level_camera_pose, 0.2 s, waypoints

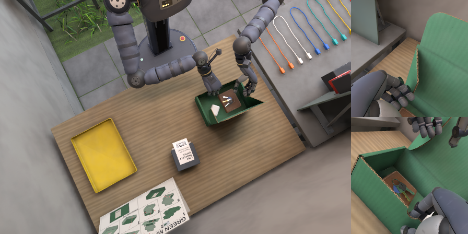R 202 1125 325, 9 99 -11, 61 -14 -78, 0, tips 16 44 123, 18 56 126, 5 53 125, -13 50 121, -27 49 109. L 304 992 272, -32 74 -59, -94 -20 27, 35, tips 15 -22 124, 21 -74 125, 4 -71 125, -12 -72 122, -28 -74 109. Base. Camera 1174, 0 99 15, 100 0 0
R550781331509599489561486422000t500500500i500500500m500500500r500500500l500500500 L576748318468574441406480527035t500500500i500500500m500500500r500500500l500500500 B500500500

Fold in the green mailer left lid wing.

R550782332508599489561486422000t503526486i502481491m500491496r501497499 L574746324466574442406478528034i500502500r500500501
